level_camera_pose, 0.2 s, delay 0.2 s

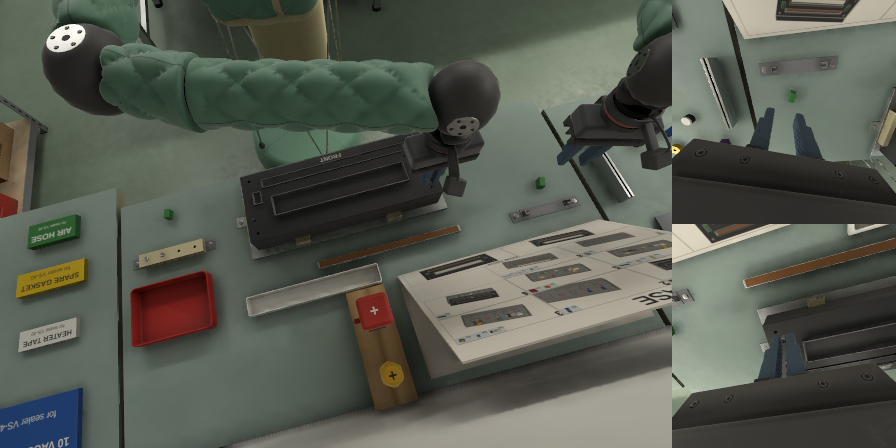R 126 555 289, -1 100 1, -97 -1 -24, 8. L 392 562 321, 0 100 0, -100 0 7, 28. Camera 665, -8 94 34, 100 8 0
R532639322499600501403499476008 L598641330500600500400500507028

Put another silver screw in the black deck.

R535642323500600500403500476000 L598640330
